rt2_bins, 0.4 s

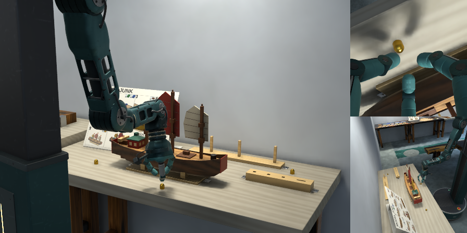R 472 92 799, 35 23 -91, 57 71 41, 27, tips 0 -22 152, 19 11 153, -19 11 152. Base. Camera -655 -932 1377, 74 63 -24, 65 -76 0

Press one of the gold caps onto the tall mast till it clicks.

0 129 129 128 101 143 174 208 128 128 128 128 128 128 128 128 128 128 128 128
